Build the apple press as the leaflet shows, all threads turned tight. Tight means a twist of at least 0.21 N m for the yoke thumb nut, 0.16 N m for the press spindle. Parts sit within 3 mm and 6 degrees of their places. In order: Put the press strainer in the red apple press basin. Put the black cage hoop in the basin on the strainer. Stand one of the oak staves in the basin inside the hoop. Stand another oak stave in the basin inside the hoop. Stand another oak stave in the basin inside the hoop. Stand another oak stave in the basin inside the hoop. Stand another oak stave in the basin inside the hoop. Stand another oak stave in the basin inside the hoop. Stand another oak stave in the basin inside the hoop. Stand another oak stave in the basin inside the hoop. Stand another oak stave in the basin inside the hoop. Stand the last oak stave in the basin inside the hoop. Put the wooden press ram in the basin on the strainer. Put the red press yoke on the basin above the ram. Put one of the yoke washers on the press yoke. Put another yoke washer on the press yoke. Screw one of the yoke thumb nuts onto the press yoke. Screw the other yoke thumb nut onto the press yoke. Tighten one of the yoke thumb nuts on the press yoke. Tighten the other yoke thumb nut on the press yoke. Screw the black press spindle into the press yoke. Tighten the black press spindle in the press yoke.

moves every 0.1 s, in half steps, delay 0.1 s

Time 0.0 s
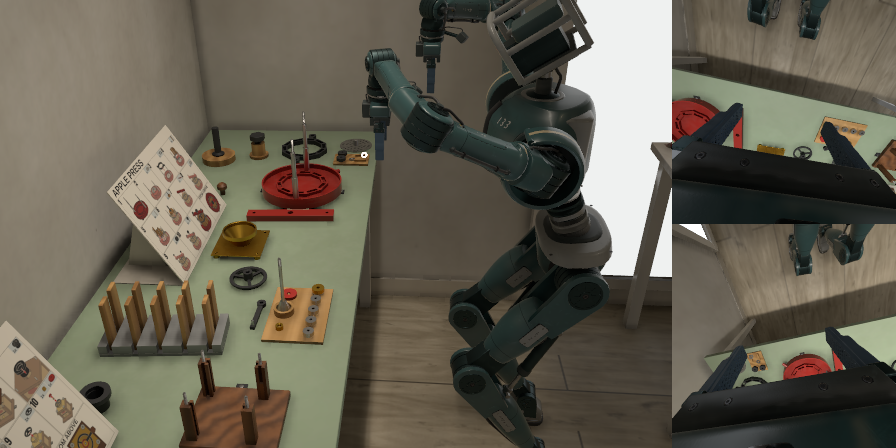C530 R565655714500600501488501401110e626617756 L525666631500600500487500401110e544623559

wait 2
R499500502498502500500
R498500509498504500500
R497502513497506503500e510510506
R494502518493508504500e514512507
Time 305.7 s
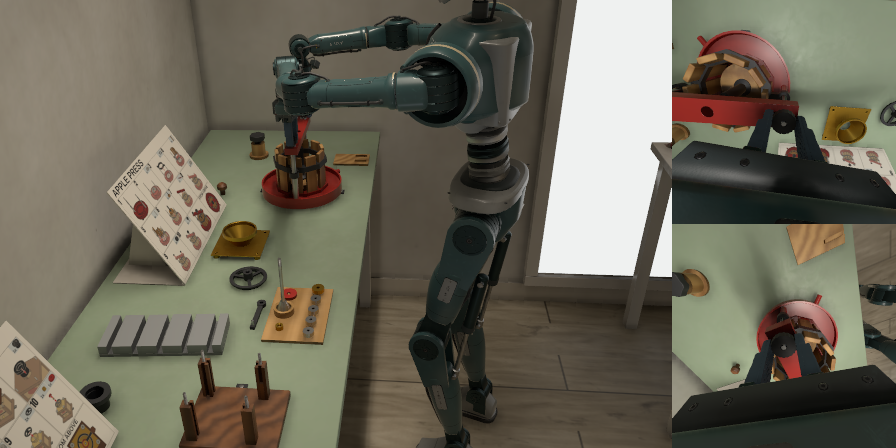C530 R471687745500600497592499462031e545626750 L465686692501600500463500407031e478624618

R504500507501618497500 L497502499501618502500
R504500507501582497500 L497502499500580500500
R504500507499536496500 L497500499500532500500
hold
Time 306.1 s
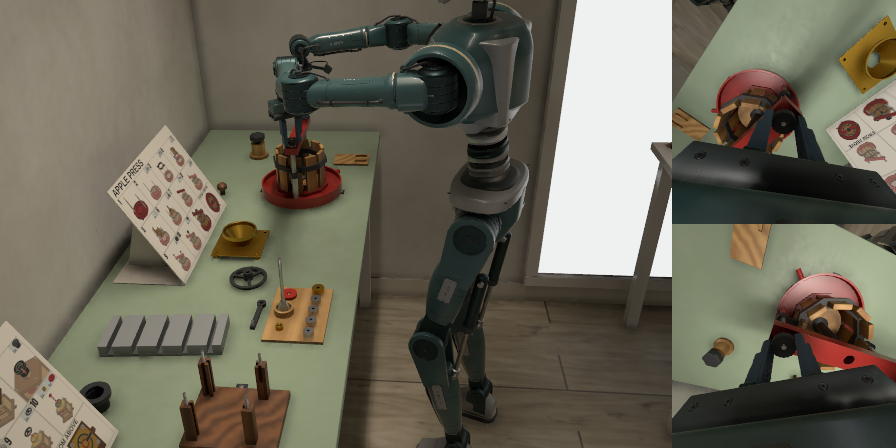C530 R471687745499600498539499408031e546626750 L465686691501600500408501460031e478624618

hold
R500500500500500500500
hold
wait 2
R501500502500500500512 L498500501500500500511
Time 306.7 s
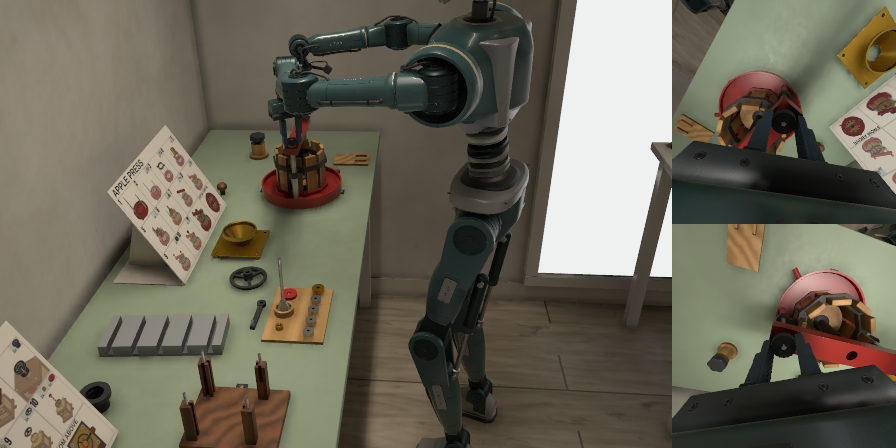C530 R471687745499600498536498407031e545626750 L465686691501600500407501463031e478624618

hold
hold
hold
hold
R501500502502468499500 L502500499500468500500
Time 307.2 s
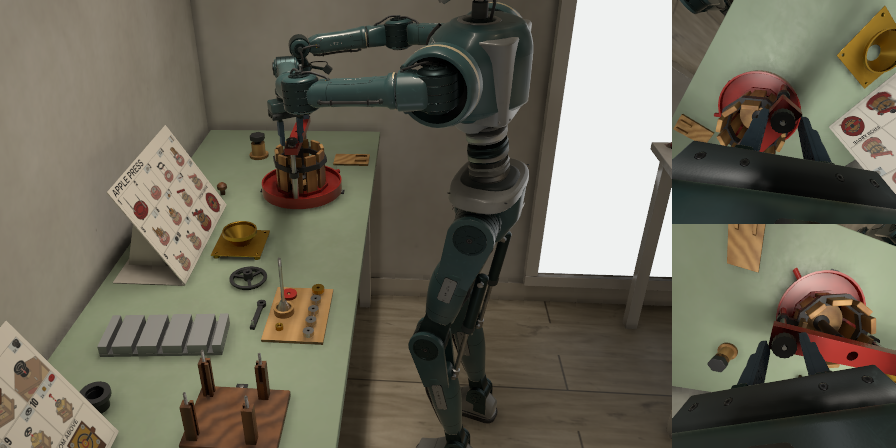C530 R471687745499600498536498407043e545626750 L465686692501600500407501463042e478624618

R504500502502422499500 L500500500500422500500
R504498502500390500500 L500502500498390501500
R501500502498382501500 L500500500498380501500
R501500502498380501500 L500500500500380500500
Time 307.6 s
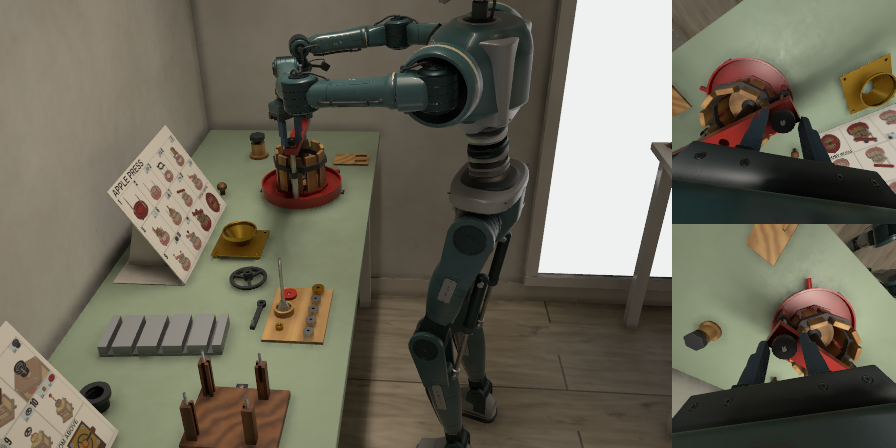C530 R471687746500600498575499434043e545625750 L465686691501600499435500424042e478624618

R500500500500380500500 L500500500500380500500
R500500500500380500500 L500500500500380500500
R499500498498380501500 L500500500500380500500
R500500500498380501500 L500500500500380500500
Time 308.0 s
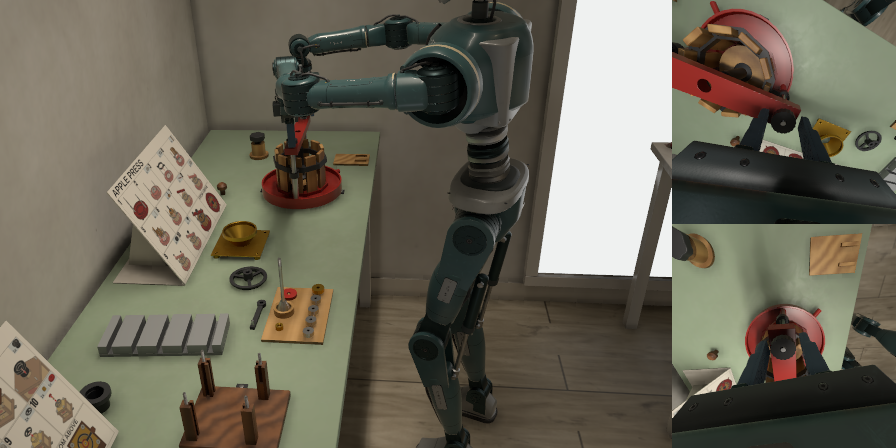C530 R471687746501600498596500527043e545625750 L465686692501600500529499404042e478625618

R500500500498380501500 L500500500498380501500
R500500500499380503500 L500500500498380501500
R500500500499380503500 L500500500500380500500
R500500500500380500500 L500500500500380500500
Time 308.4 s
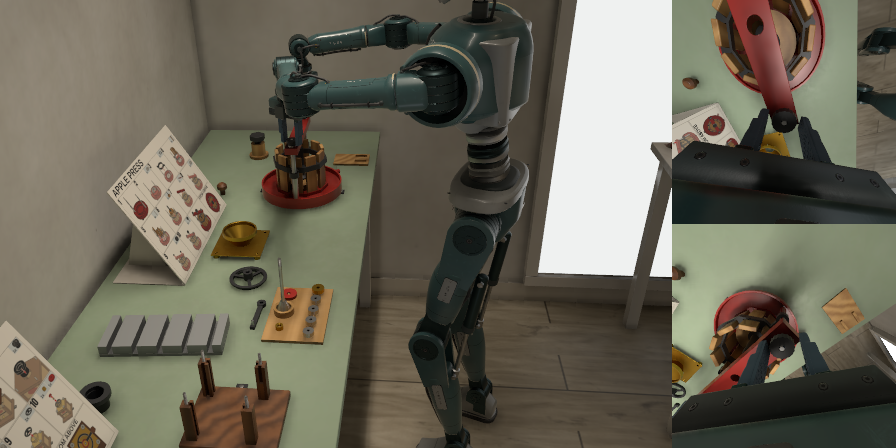C530 R471687746501600498550502587043e545625750 L465686692501600500588499452042e478626618

R500498500500380500500 L500500500500380500500
R500498500498380501500 L500500500500380500500
R500500500498380501500 L500500500500380500500
R500502500498380501500 L500500500500380500500
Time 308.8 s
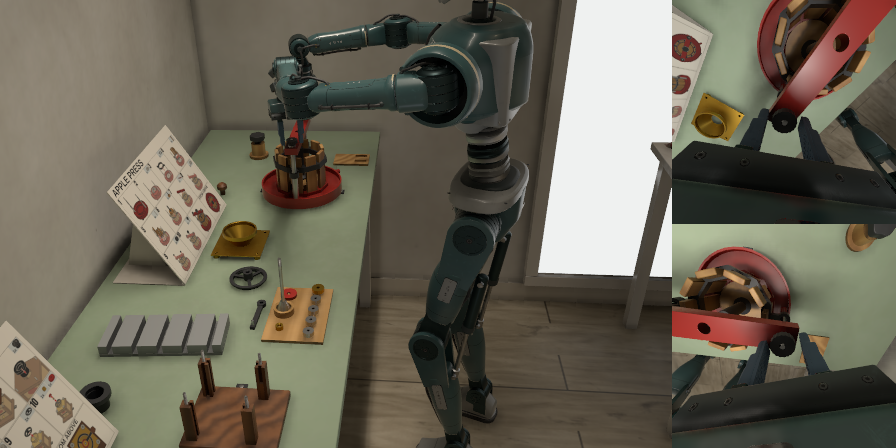C530 R471687746501600498465502593043e545624750 L465686691501600500593499537042e479627617

R498500501499380503500 L500500500500380500500
R498500501499380503500 L500500500500380500500
R500500500500380500500 L500500500499380498500
R502500499500380500500 L500500500497380499500
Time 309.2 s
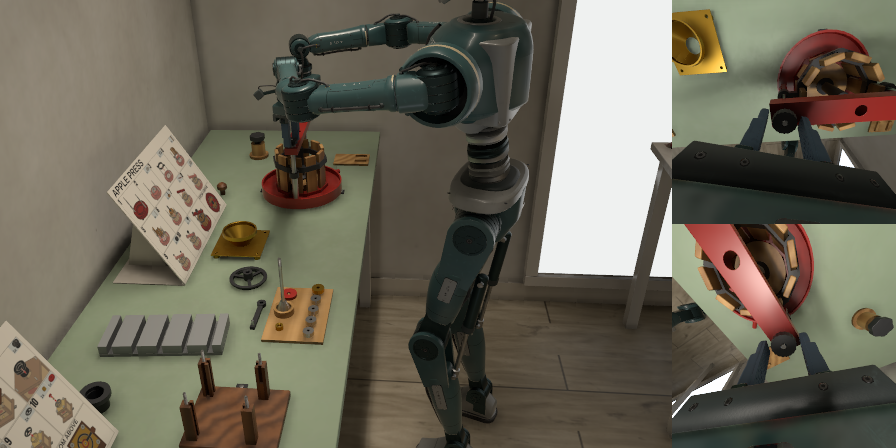C530 R471687746500600498405501532043e545624750 L465686692501600501530499595042e479628617

R499500498498380501500 L500500500498380501500
R500500500498380501500 L501500502500380500500
R500500500500380500500 L500500500500380500500
R500500500500380500500 L499500498500380500500
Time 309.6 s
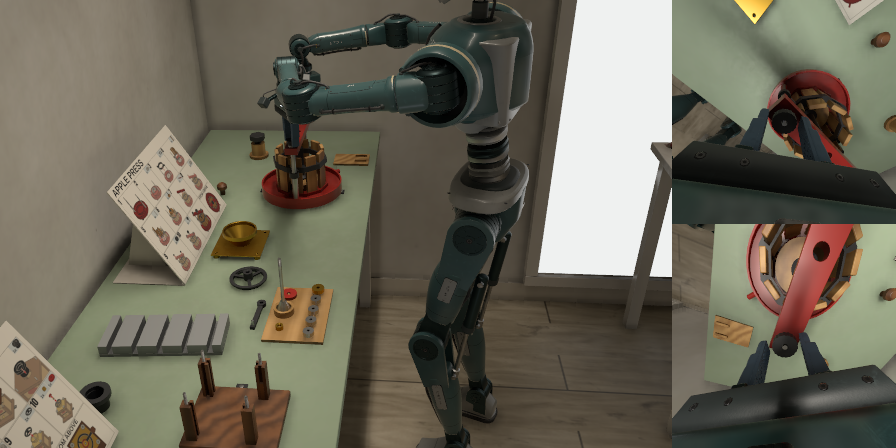C530 R471687746500600498415499447043e545624750 L465686692501600501445500584042e479629617

R500500500498380501500 L500500500500380500500
R500500500498410501500 L500500500500410500500
R500500500500458500500 L500500500500458500500
hold
